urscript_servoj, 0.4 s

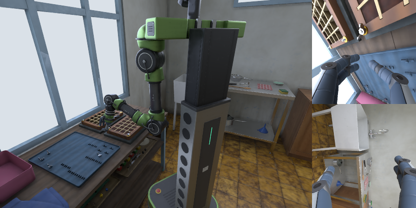R joints 48 2 131 0 -99 0, 432 -610 306, 65 -71 -28, 19 -21 96, 126, tips 0 -75 146, 12 74 147, -12 74 147. L joints 34 -11 125 -18 -111 -32, 384 457 117, 53 31 -79, -84 4 -55, 20, tips 0 19 146, 12 -18 146, -12 -18 146. Torso joints 620. Base. Camera -654 619 721, 79 -46 -40, -51 -86 -1
servoj([0.8373, 0.0425, 2.2861, 0.0038, -1.7363, -0.0006]) # right
rq_move(0) # right
set_thumb([0.000, -0.075, 0.146]) # right
set_index([0.012, 0.074, 0.147]) # right
set_middle([-0.012, 0.074, 0.147]) # right
servoj([0.5961, -0.1904, 2.1845, -0.3144, -1.9346, -0.5630]) # left
rq_move(215) # left
set_thumb([0.000, 0.019, 0.146]) # left
set_index([0.012, -0.018, 0.146]) # left
set_middle([-0.012, -0.018, 0.146]) # left
set_torso([0.620])
set_base([0.000, 0.000, 0.0000])

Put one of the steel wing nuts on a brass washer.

servoj([0.8242, -0.2778, 2.1102, -0.6879, -1.5464, -1.5653]) # left
rq_move(214) # left
set_thumb([0.000, 0.019, 0.145]) # left
set_index([0.012, -0.019, 0.146]) # left
set_base([0.000, 0.000, 0.0003])
